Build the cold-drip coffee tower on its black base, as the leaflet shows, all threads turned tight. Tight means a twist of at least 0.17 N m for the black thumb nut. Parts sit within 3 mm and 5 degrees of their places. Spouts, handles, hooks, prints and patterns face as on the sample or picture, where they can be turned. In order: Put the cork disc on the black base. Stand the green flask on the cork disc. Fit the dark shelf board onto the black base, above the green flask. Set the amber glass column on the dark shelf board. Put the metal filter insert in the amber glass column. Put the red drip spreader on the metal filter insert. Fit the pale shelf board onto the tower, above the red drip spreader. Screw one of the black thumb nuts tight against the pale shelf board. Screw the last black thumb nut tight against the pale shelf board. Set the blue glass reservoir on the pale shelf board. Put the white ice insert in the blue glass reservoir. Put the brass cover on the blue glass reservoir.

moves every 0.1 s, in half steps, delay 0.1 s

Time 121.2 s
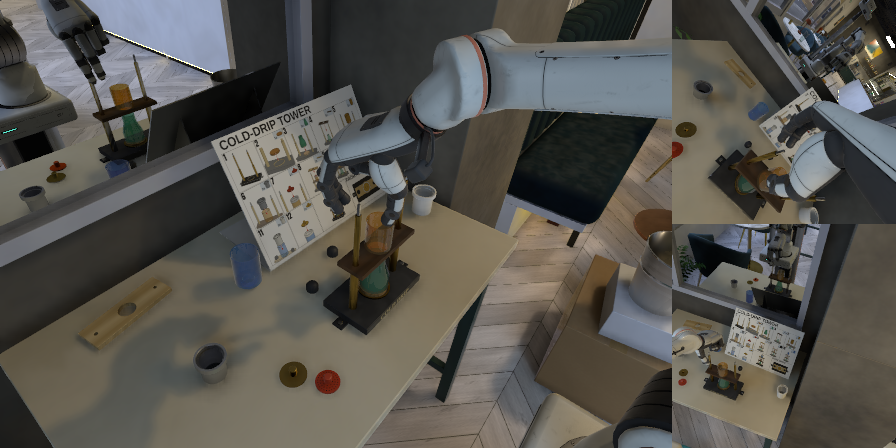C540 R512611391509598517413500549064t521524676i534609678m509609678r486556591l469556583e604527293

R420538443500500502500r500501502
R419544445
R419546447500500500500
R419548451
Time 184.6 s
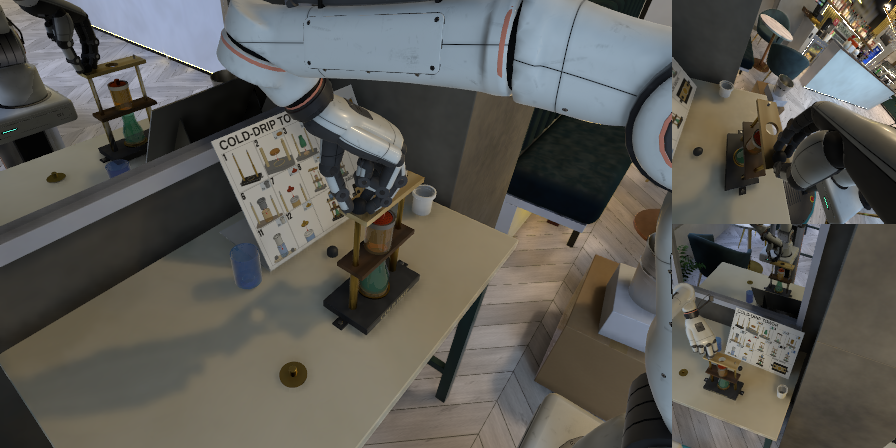C540 R511605391500600500596500526015t518548676i535585677m508586677r486561579l469559572e567533322

hold
Rt503516495i498493498m500492497
R502498498t494502499i500499500m500499500
R502496498500492500500t493499500i500501500m500501500
R504496498500468500500t494498500i500502500m500501500
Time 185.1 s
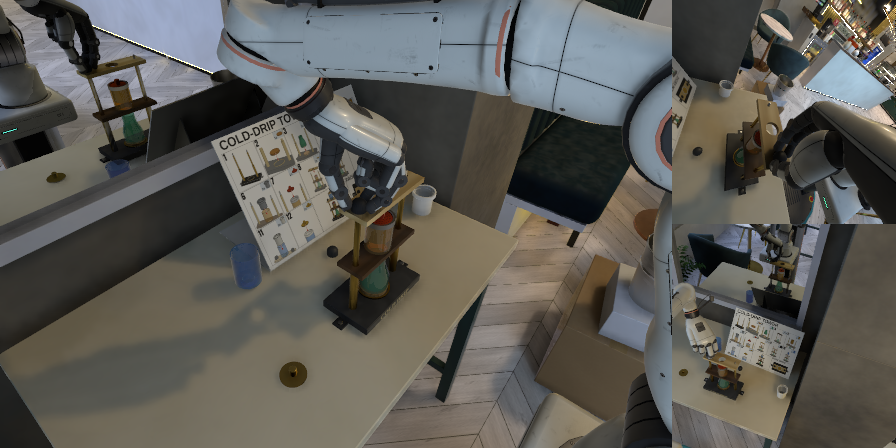C540 R511605392500600499597500526016t525548676i535585677m508586678r486561579l469559572e567533322

R504498496500446500500i500503500m500502500
R502498496500438502500t498499499i500503500m500503500
R502496498500438502500t500494499i500506500m500506500r500498503l501498503
R502496500502438502500t501494500i499506501r500499505l500498505
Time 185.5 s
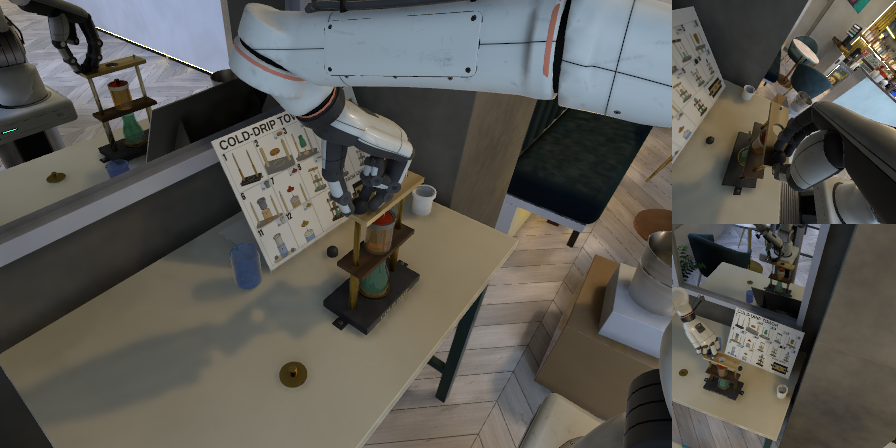C540 R511605391500600499582500557022t519545676i535588677m508589678r486561579l469559572e575530316

R502498500502438502500t502496501i499504501r500496507l501497505
R502496498502438502500m501501500r500498508l501498506
R502496498502436502500r500500505l501500505
R502498498502436502500r500501505l500500504
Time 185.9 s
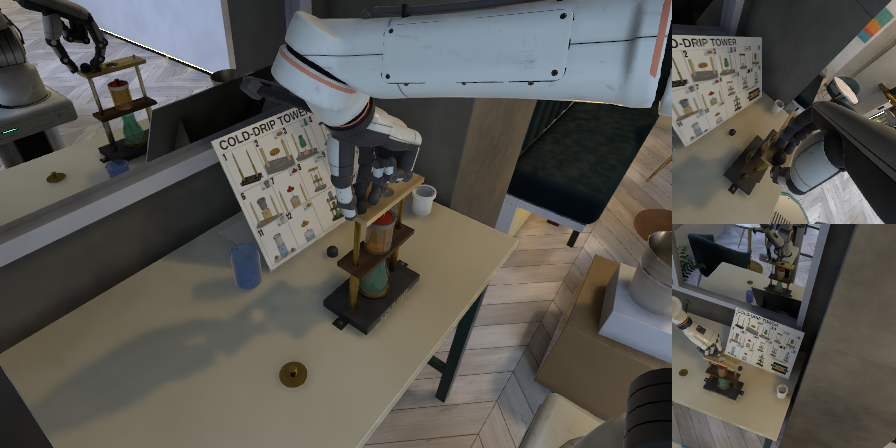C540 R512605391501600498547501588033t521539677i534594678m509594678r486557588l469556579e588527308

R502498498502438502500r500500503
R502496498502438502500l500500502
R502498500502438502500r500499502l501500502
R502498500502438504500
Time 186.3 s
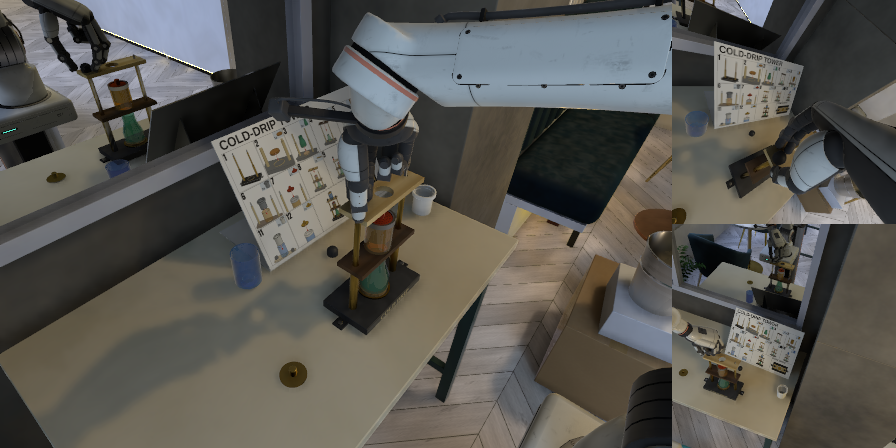C540 R512605391501600499502501600033t521539677i534594678m509594678r486558592l469556583e600527300

R502498500500448504500t500505500i500495500m500496500
R502498500502470502500t500511500i500490500m500490500
R502500500502492502500t501505499i500498500m500498500
Rt502514496i499494498m499494498r500501497l500500497
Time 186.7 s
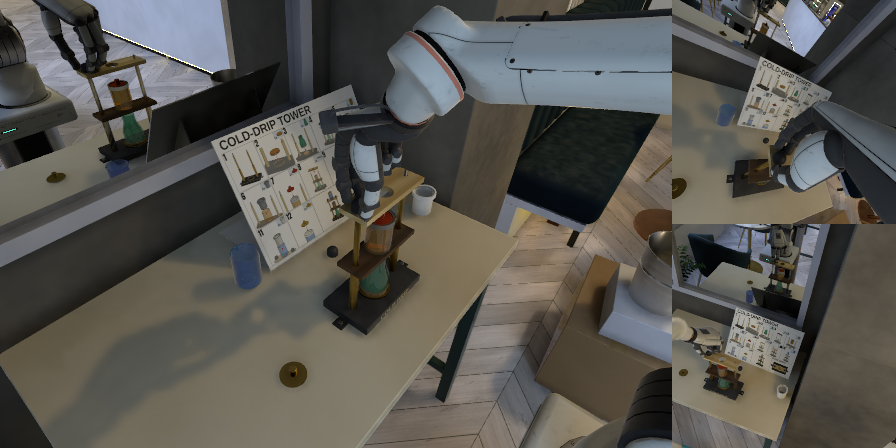C540 R512605391501600499466501594023t521544677i534588678m509589678r486557594l470556584e605527295

R500500500500510502500t502522492i498490496m499490495r500500496l501500496
R500498502500532500500t502525492i498487496m499488495r500500496l501501496
R500498502500550500500r500500496l501501496
R500498502500556500500t504524492r500500496
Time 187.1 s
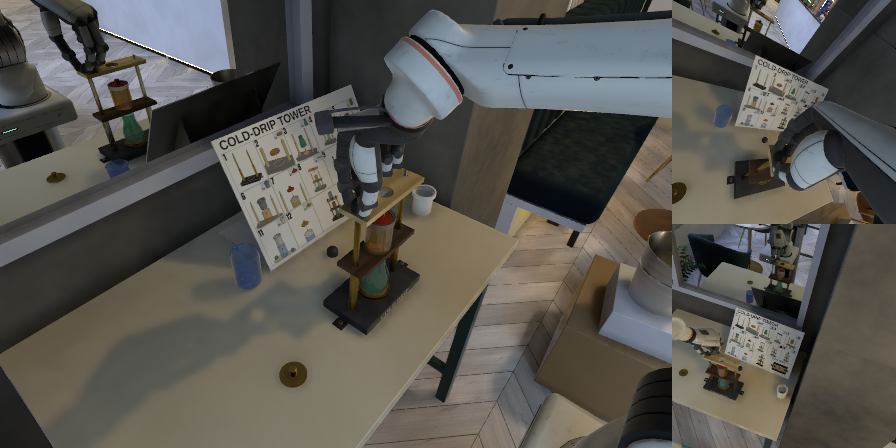C540 R512606391500600499476501597017t520548676i534586677m509587677r486557590l470556580e604527296

R502498502500558498500r500501496l500501497
R502498502500558498500t508524492r500501496l500501497
R502498502500558498500
R502498502498558498500t511523492m500489495r499501496l500501497
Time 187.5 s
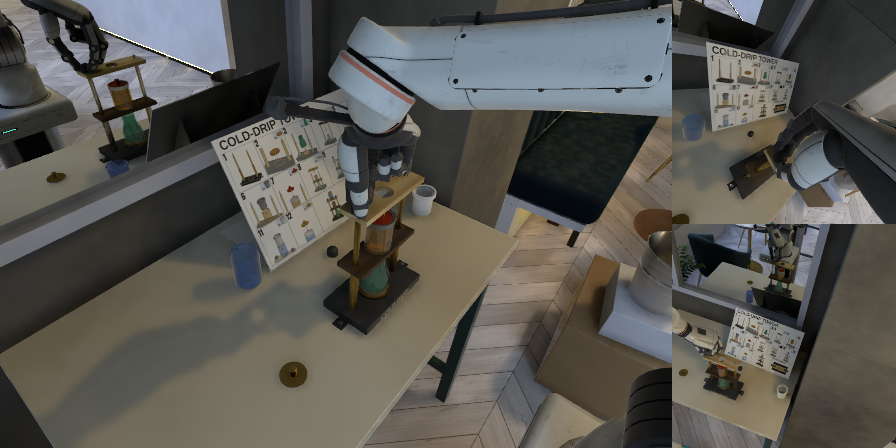C540 R511606391499600500519500598015t515549675i534584677m508587677r486558585l470558576e597526302

R502498502498558498500t514523492l500501497
R502498502498558498500
R500498502498558498500t516523492i497489496r500502498l500501499
R498498502498558498500t517523493m500493498
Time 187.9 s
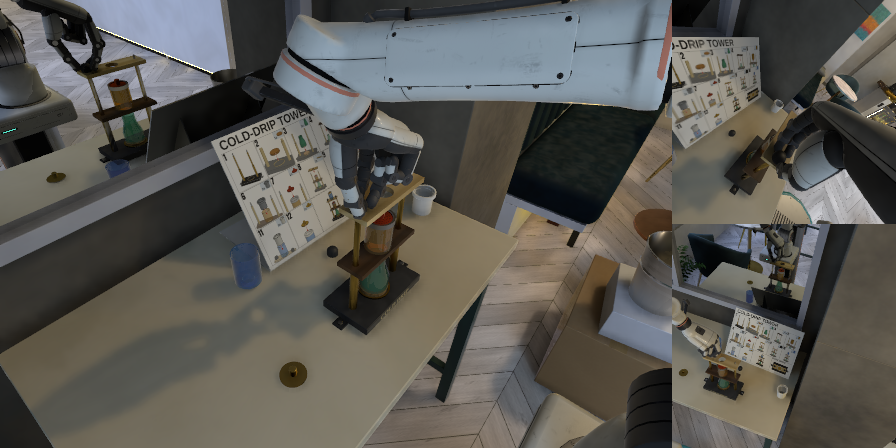C540 R512605391499600500559500581013t513550675i534585677m509584676r486559581l469559573e585527309

R500498502498558498500
R500498502498558500500t517523492i497487495m499491496r499501499
R499500506498558500500
R499500506498560498500
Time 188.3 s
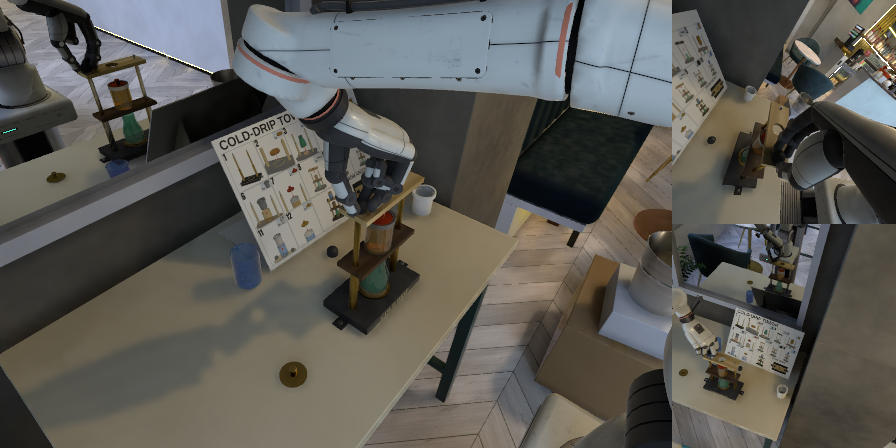C540 R512605391499600500587501549013t514551675i534586678m509584676r486560580l469560572e573530317

R500500504498550498500t520522492i496486495m500494497
R502502504500528500500
R502502504500508500500
hold
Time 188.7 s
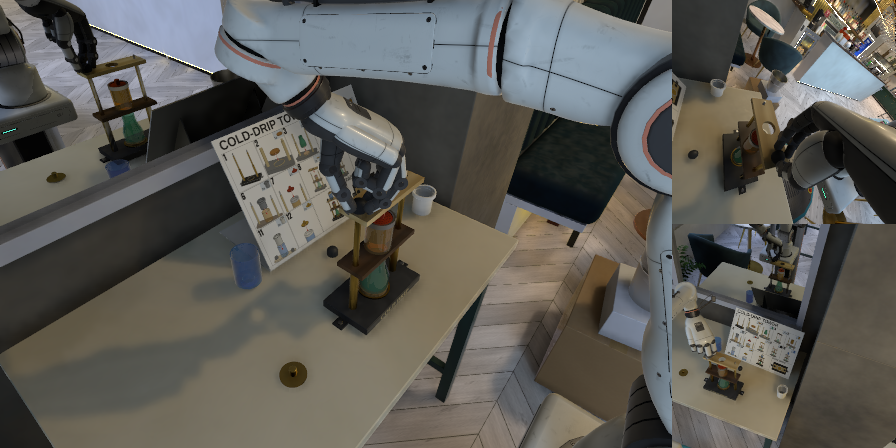C540 R511605391500600500598500518012t514552674i534587678m508584675r485561579l469560572e566534323

Rt520521493i496483494m500493498
Rt512513497i498490497m500496499
R503502506500498500500t502502500i500498500m500499500
Rt500499500i500501500m500501500
R502502504t501499500i500502500m500502500
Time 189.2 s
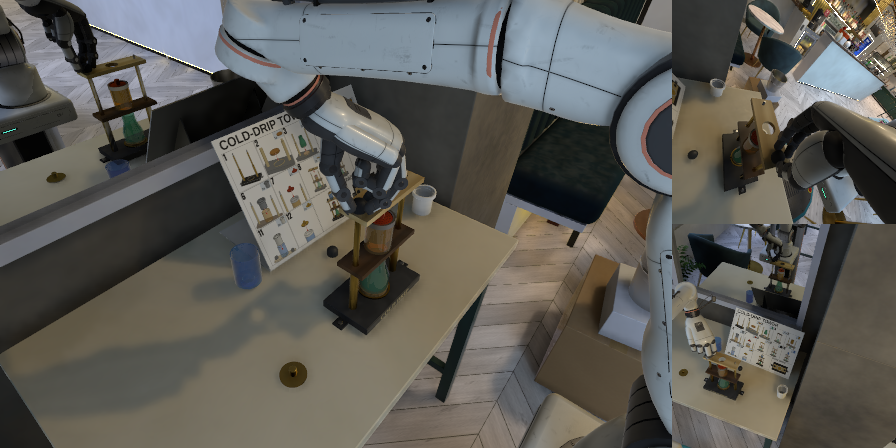C540 R511605391500600499598500519013t514551675i534588678m508584676r485561579l469560572e566534323

R502500504t502499500i500503500m500502500
R502498502t502498500i500503500m500502500
R502488502500498500500t504493500i500505500m500507500r500499502l501498503
R502472500t507490501i499503500m501509501r500499505l500498504
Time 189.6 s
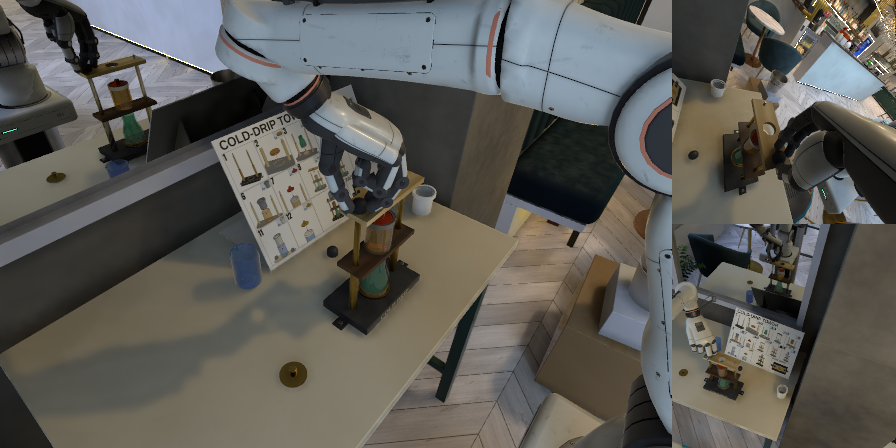C540 R511605391500600500598500518020t513548675i534591678m508587676r485561579l469560572e566534323

R501458508r501496507l501497508
R494452534500496500500t504497501m501502501r500498508l501499505
R487464561498494500500r500500505l501500504
R481488582498490500500t501500501m500499501r500501505l501500502
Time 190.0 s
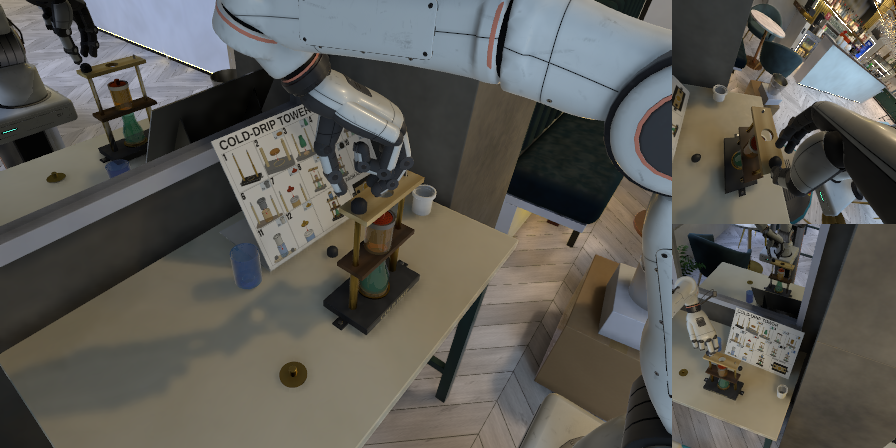C540 R511597395500600500598500521035t520538676i533594678m509595677r486557588l469556580e564535325

R478514592500488500500r500500503l500500502
R478536592500486500500r500500503l500500502
R481554584500486500500r500499502l500500502
R482570570502484500500
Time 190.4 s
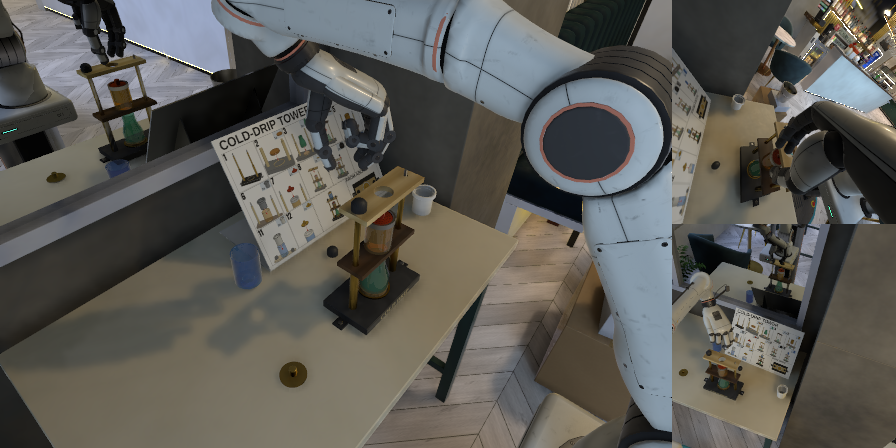C540 R506599413501600498596500528034t521538677i533594678m509594678r486558592l469557582e555543336

R485582561502484502500l501499501
R487590549502484502500l501499501
R492594539502484502500
R493598529502484502500
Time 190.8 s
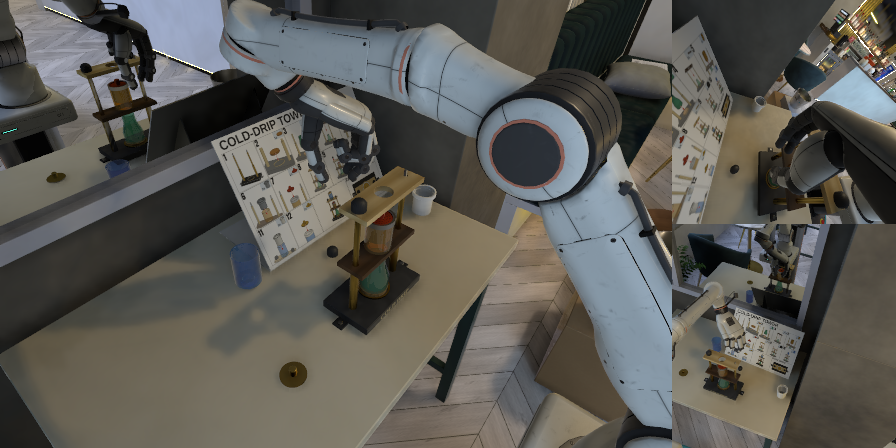C540 R502616427502600497592499539034t521538677i533594678m509594678r486557594l470556584e550550343

R496600522502484502500
R496600516502486502500
R497598512502486502500
R499600508502486502500
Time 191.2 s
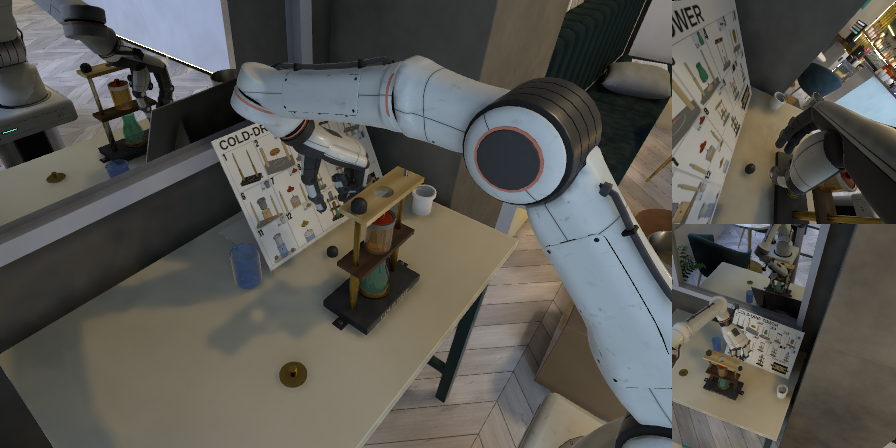C540 R501638432502600497587500549034t521538677i533594678m509594678r486557594l470556584e549553346

R500586504502490502500
R500572500500492500500
R500548500
R502526498
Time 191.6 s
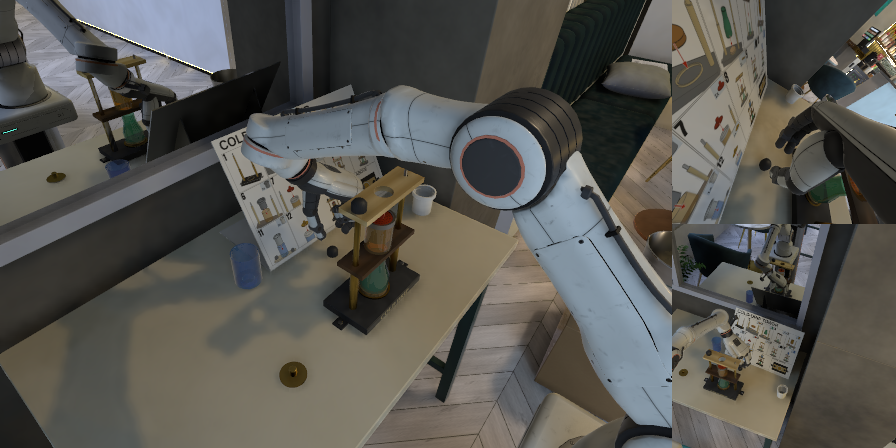C540 R501657434503600497583500556034t521538677i533594678m509594678r486557594l470556584e546557348

R502510498
hold
R502498500500498502500
hold
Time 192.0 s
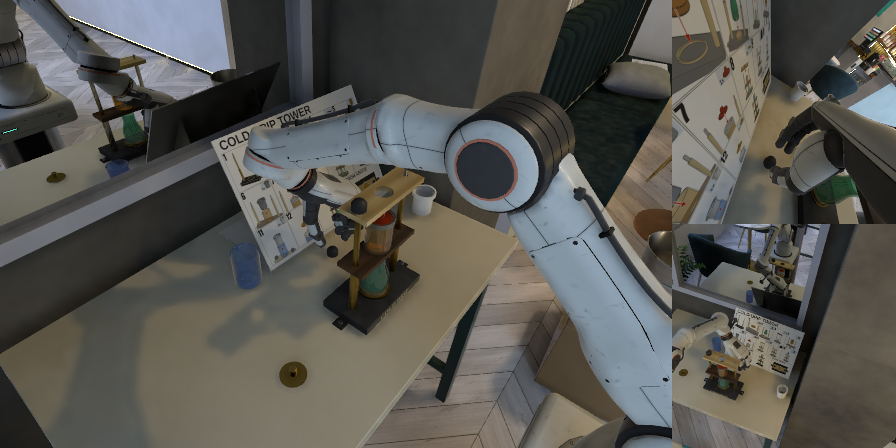C540 R501661434503600497582500557034t521538677i533594678m509594678r486557594l470556584e546557349

R502498498
R500504498
R500516500
R502526500
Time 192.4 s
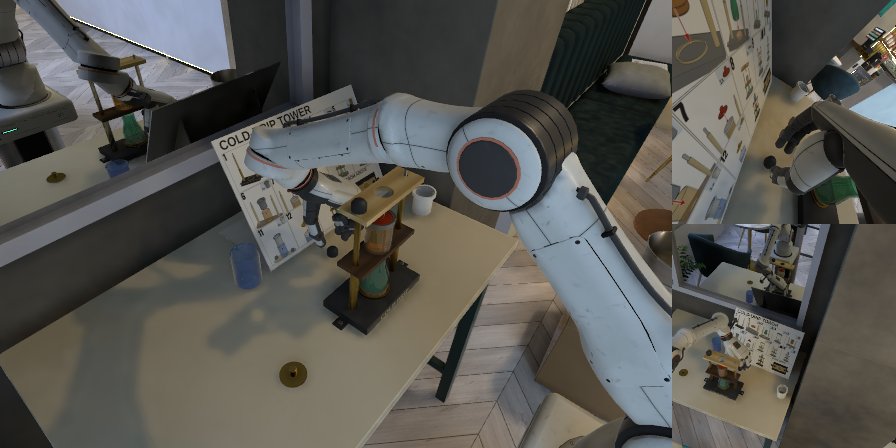C540 R501661434502600497582500557034t521538677i533594678m509594678r486557594l470556584e546557348

R502532500
R502530500
R502526498
R502516498t500505500i500496500m500495500
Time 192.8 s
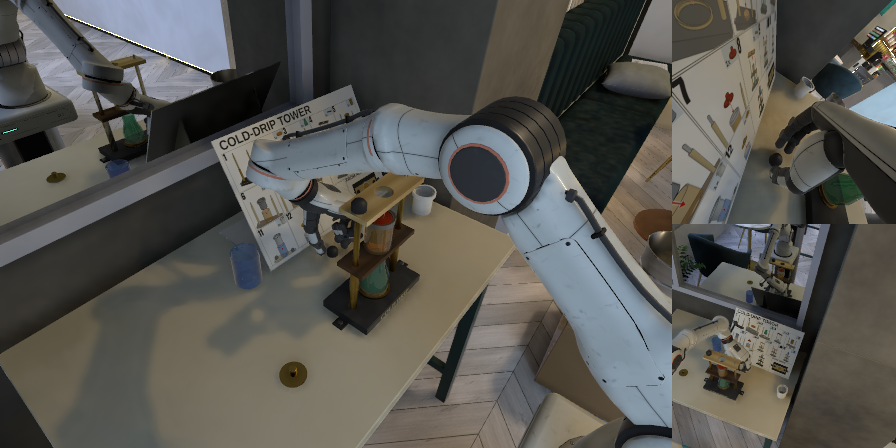C540 R501668434502600497582500557034t521538677i533594678m509594678r486557594l470556584e545560350

R502508498t500511500i500490500m500490500
R502502500t500503499i500499499m500498499
R502500500t500501500i500499500m500499500
Rt500502500i500498500m500498500
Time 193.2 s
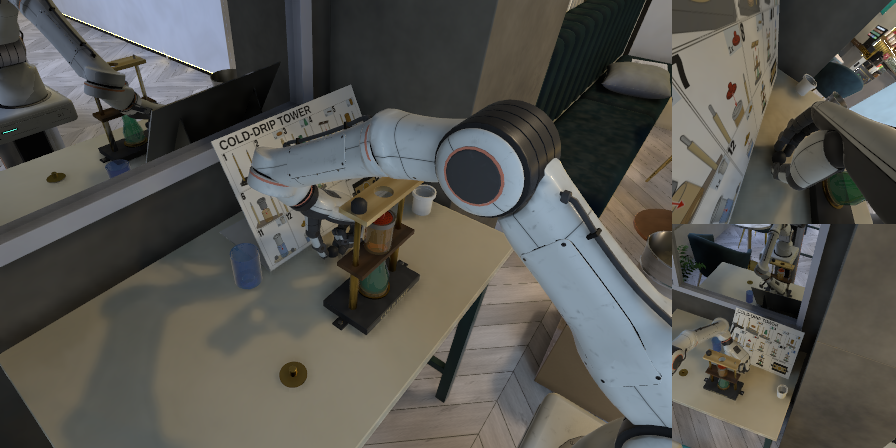C540 R501670434502600497582500557021t521545677i534588678m509588678r486557594l470556584e544560350

Rt501506499i500495500m500495499r500501498l500500499
Rt501510498i499494499m500494498r500500496l501500496
Rt501510497r500500496l501501496
Rr500500496l501501496
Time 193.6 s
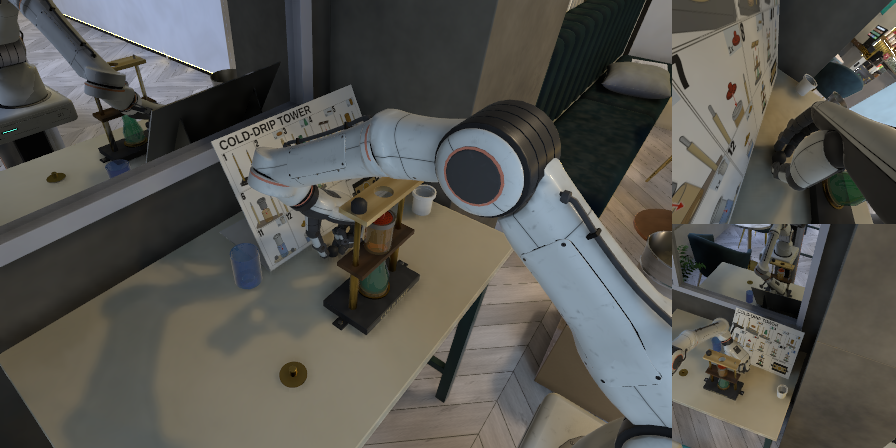C540 R501670434502600497582500557019t521546677i534586678m509586678r486557592l470556583e544561350

Ri499495498m499495498r500500496l501501496
Rr500501496
R500492498r500501496l500501497
R500478498m500496499r500501496l500501497
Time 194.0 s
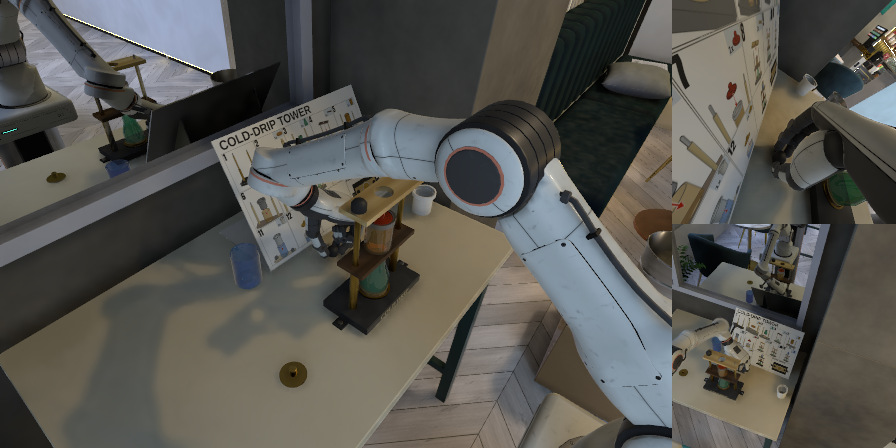C540 R501671434502600497582500557018t521547676i533586678m509586677r486557586l470557578e544561350

R502460500502496500500
R502444500500486500500r499501497l500501497
R502434498500474500500
R502430498500468500500t500509498r499502498l500501498
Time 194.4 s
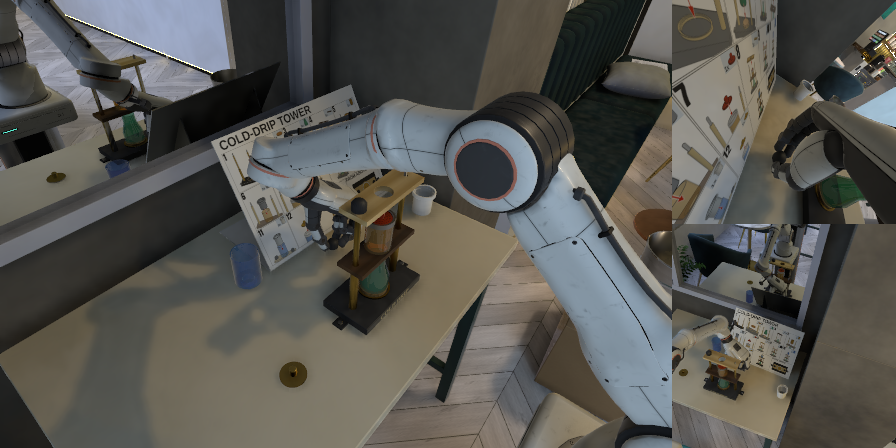C540 R501663434502600497579500561018t521547676i533586678m509586678r486558582l470558574e547557348

R502432496500466500500
R504436498500466500500
R504438498500464500500r500502499
R506442497500464500500
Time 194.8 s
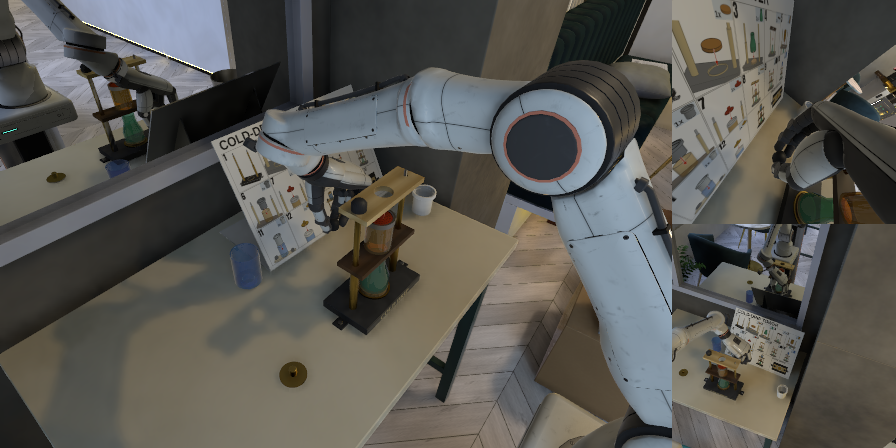C540 R501649434503600498561500580018t521547676i533586678m509586678r486560580l469559572e555546341

R506442497502466500500
R506442497502466500500
R507444495500464500500
R509446495500464500500
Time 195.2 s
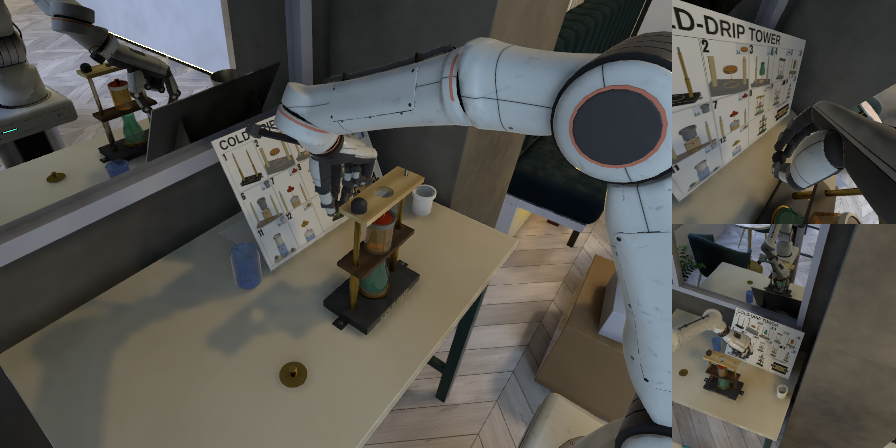C540 R502636433504600499537500593018t521547676i533586678m509586678r486561580l469559572e563539334

R508448497500464502500
R511448495500464502500
R511448495500464502500
R513448495500464502500
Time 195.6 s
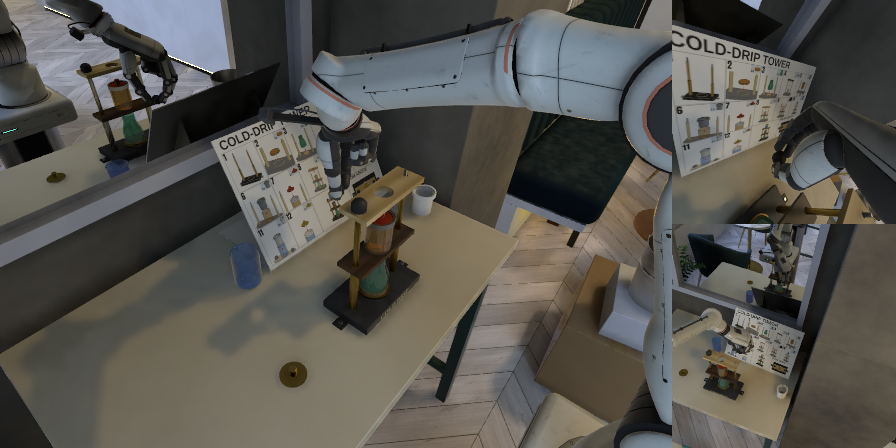C540 R504625433504600499510500600018t521547676i533586678m509586678r486561580l469559572e572533328

R513448493500466500500
R515450492500466500500
R517450492500464502500
R519450492500464502500
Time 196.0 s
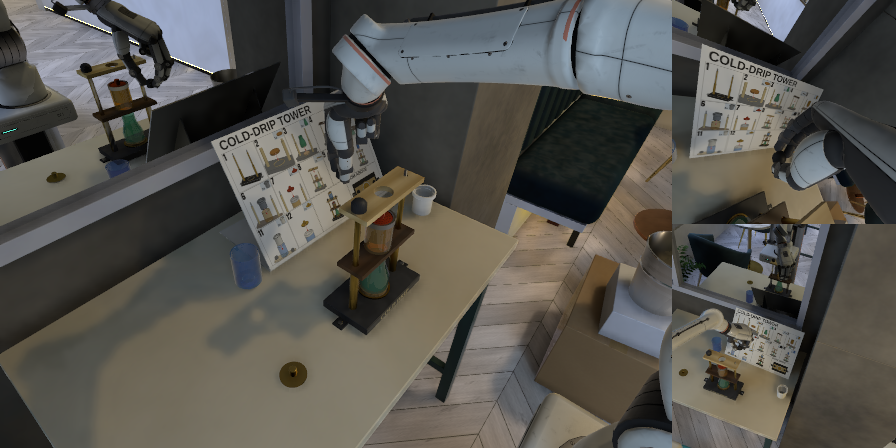C540 R506614431504600500482500598018t521547676i533586678m509586678r486561580l469559572e580530322

R519452490500466502500
R523452488498466500500
R528454487498466500500
R530456487500464502500
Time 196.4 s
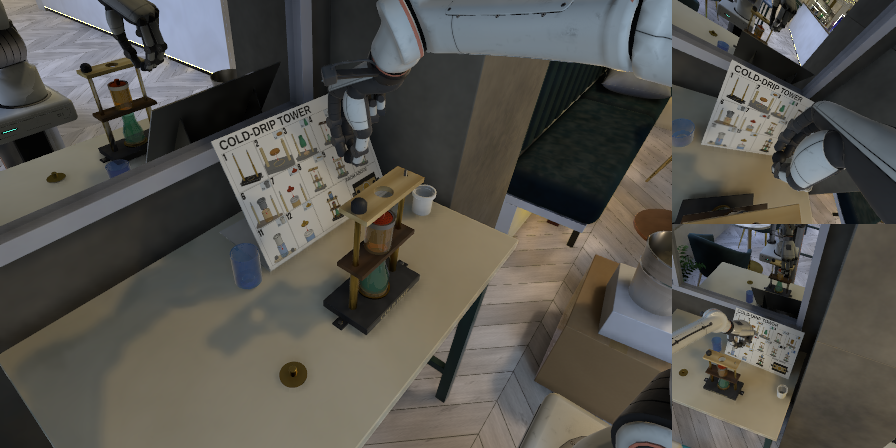C540 R510604429504600501456501590018t521547676i533586678m509586678r486561580l469559572e586528317

R534458484500464502500
R540464480498464500500
R547470479498464500500
R553482476498464500500
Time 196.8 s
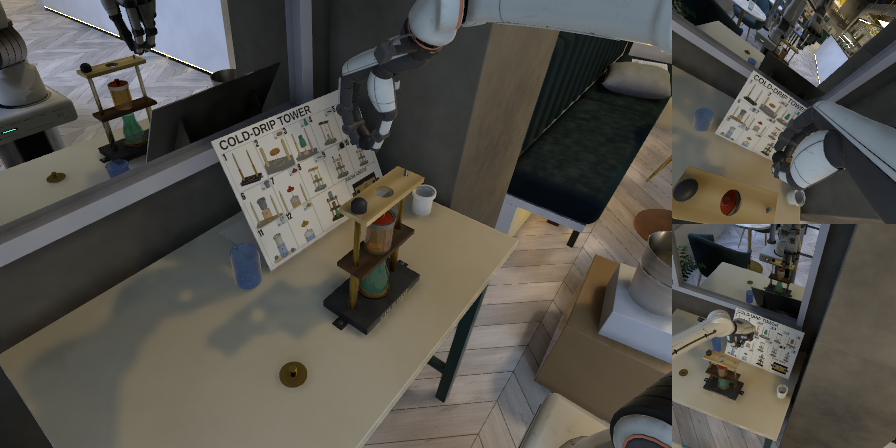C540 R517595426503600502433500574018t521547676i533586678m509586678r486561580l469559572e591527313

R555494472498464500500
R555510472498466500500
R551520477498470500500
R538526482496478500500
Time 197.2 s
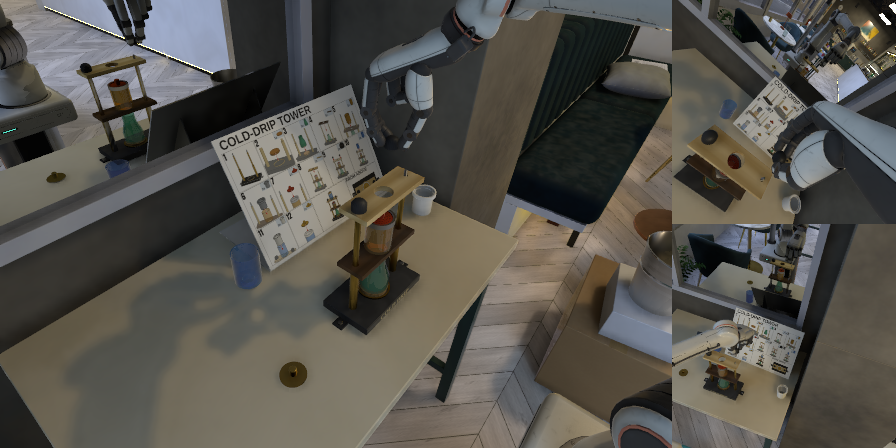C540 R528593421501600504415499553018t521547676i533586678m509586678r486561580l469559572e594527308

R523526488496486500500
R511520493
R504510498498498498500
hold
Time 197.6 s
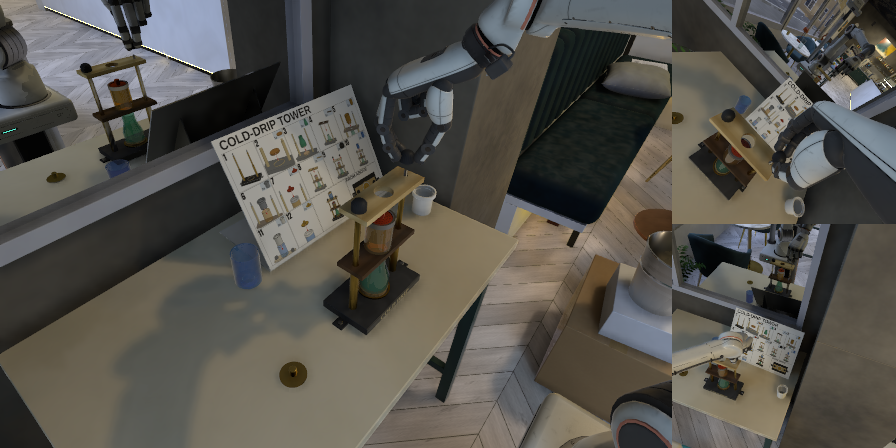C540 R534598418500600503410499543018t521547676i533586678m509586678r486561580l469559572e594527308

R500500498
hold
hold
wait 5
R502508498
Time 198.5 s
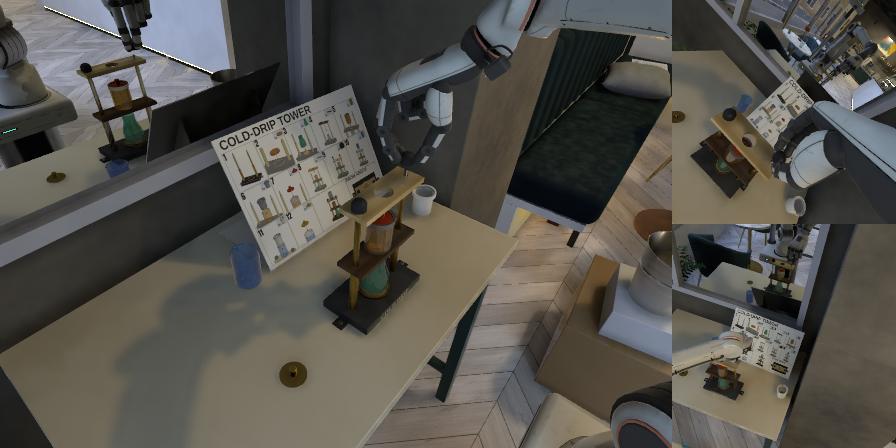C540 R534599418501600503409500542018t521547676i533586678m509586678r486561580l469559572e594527308

R502516498
R500518498
R500516500
R500514500
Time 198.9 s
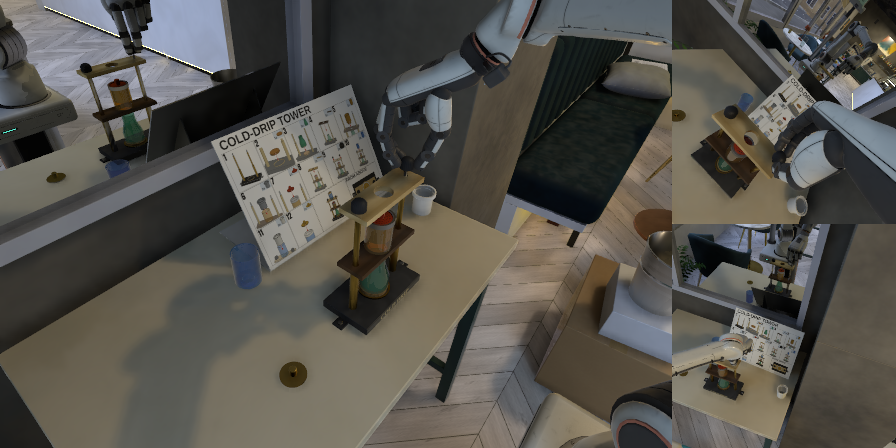C540 R534602418501600502409500542018t521547676i533586678m509586678r486561580l469559572e594527308

R500512498500502500500
R500506498500512500500
R500500498502526500500
R500500498502532500500
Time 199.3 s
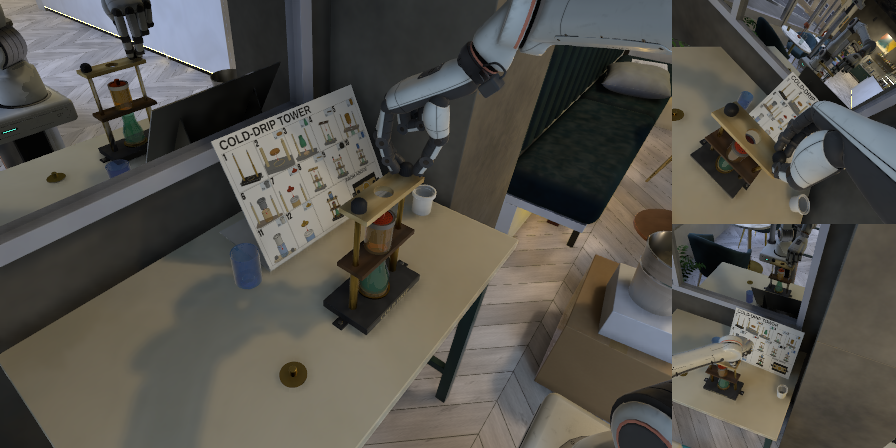C540 R534604418502600502411500546018t521547676i533586677m509586678r486561580l469559572e594527308

R500500498500532500500
R500500500500532500500
R500500498500530498500
R500500498500530498500
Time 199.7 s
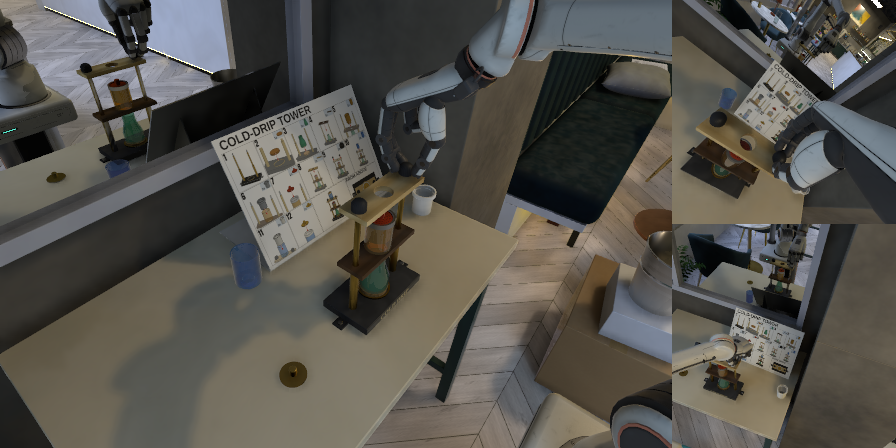C540 R534604418502600502425500566018t520547676i533586677m509586678r486561580l469559572e596526302

R502500498500532500500
R502500498502532500500
R500500498502530498500m500494498
R500500498500518498500
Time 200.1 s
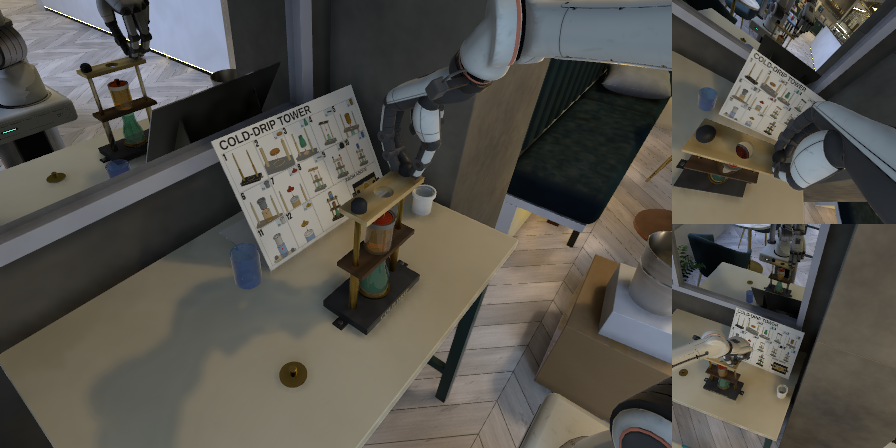C540 R534604418503600501443500582018t521547676i533586678m509586678r486561580l469559572e597527299

R500500500500506500500
hold
hold
R502500502t501507498i500497499m500496498
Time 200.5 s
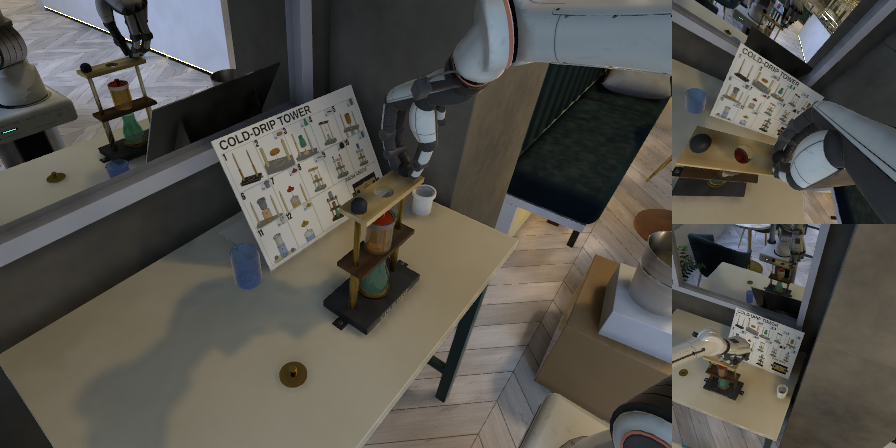C540 R534604418503600501450500587018t520547676i533586677m509586678r486561580l469559572e598527299

R499500506t500502500i500499500m500499500
R499500510498500502500t500499500i500501500m500501500
R500498514498500504500i500502500m500502500
R500498518500500504500t500500499i500503500m500503500
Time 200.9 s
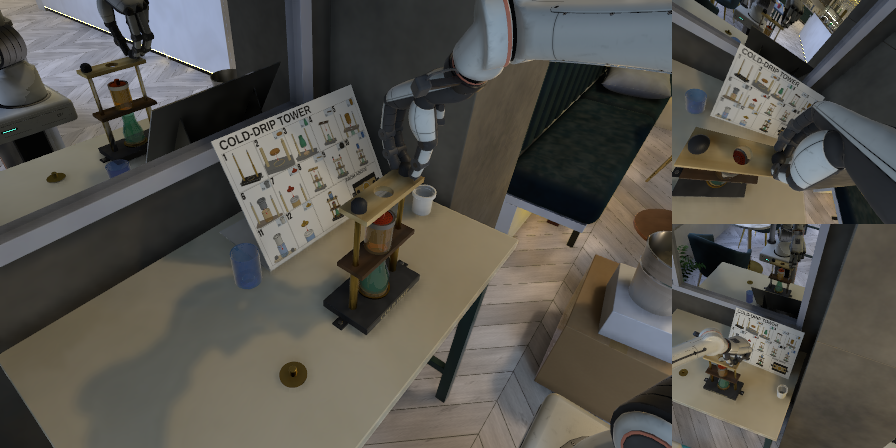C540 R534604419502600500450501587022t521543677i533586677m509586678r486561580l469559572e597526300

R496498518500500504500t500501499i500503500m500503500
R481500508t500500499i500506500m500507500r500499502l500499502
R466500498t501502498i500506500m500507500r500500505
R459498506r500499506l501497507
